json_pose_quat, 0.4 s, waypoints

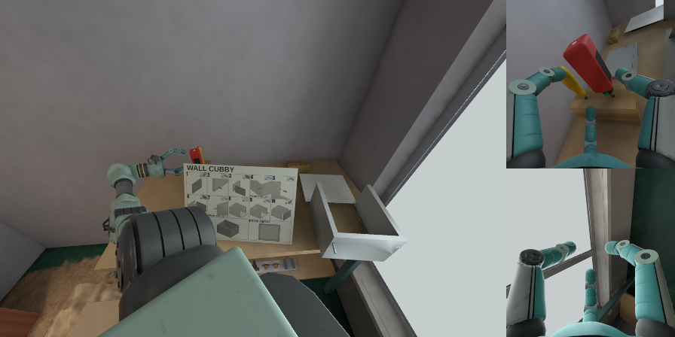R 251 -346 724, 53 -50 -68, -14 75 -65, 50, tips 0 -33 147, 28 16 147, -29 17 146. L 170 758 970, 98 -8 -15, -8 -100 1, 80, tips 0 48 147, 42 -24 146, -41 -24 146. Base. Head 55 40. Camera 71 71 1450, 44 63 -64, 82 -58 0
{"right": {"position": [0.251, -0.346, 0.724], "rotation": [0.237, -0.160, 0.904, -0.319], "gripper": 0.050, "thumb": [0.000, -0.033, 0.147], "index": [0.028, 0.016, 0.147], "middle": [-0.029, 0.017, 0.146]}, "left": {"position": [0.170, 0.758, 0.970], "rotation": [0.031, 0.759, -0.028, 0.649], "gripper": 0.080, "thumb": [0.000, 0.048, 0.147], "index": [0.042, -0.024, 0.146], "middle": [-0.041, -0.024, 0.146]}, "base": [0.000, 0.000, 0.000], "head": [0.954, 0.692]}

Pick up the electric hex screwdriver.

{"right": {"rotation": [0.237, -0.160, 0.904, -0.318], "index": [0.028, 0.017, 0.146]}, "left": {"position": [0.183, 0.762, 0.965], "rotation": [0.065, 0.750, -0.046, 0.657]}, "head": [0.953, 0.692]}
